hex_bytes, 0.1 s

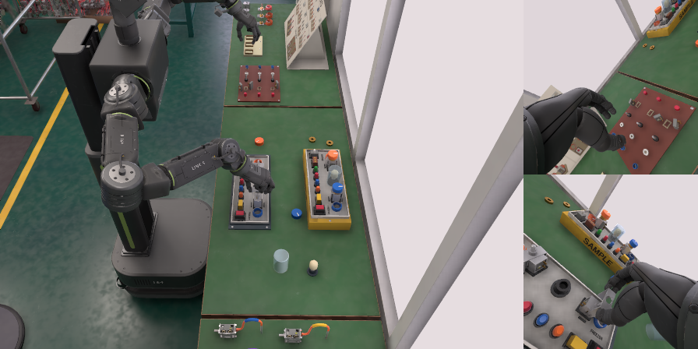R -2 1007 867, 0 100 0, 100 0 1, 31, tips 13 15 105, 20 59 105, 5 59 105, -9 36 47, -18 35 43. L -49 900 1544, 0 100 0, -96 0 26, 36, tips 13 -15 105, 20 -64 106, 6 -64 105, -9 -34 55, -18 -33 50. Base. Camera 1090, 0 74 68, 100 -1 0

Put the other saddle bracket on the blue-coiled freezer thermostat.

7F8809807800800800CB58008008008008008008008008008008008008008008008008008008008008008BB800800800800800800800800800800800800800800800800800800
